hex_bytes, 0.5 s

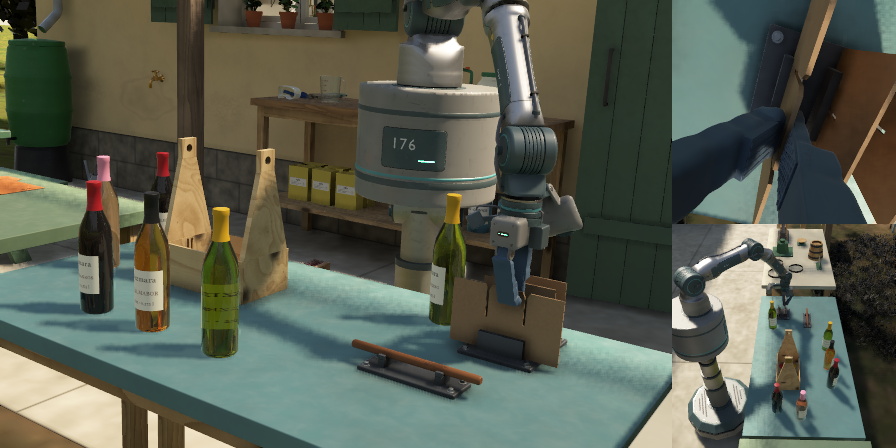R 302 418 1245, 0 100 -1, 59 1 81, 2. Base. Camera 514, 1 23 97, 100 -4 0

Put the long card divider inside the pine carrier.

95082E592800800800FFF800800800
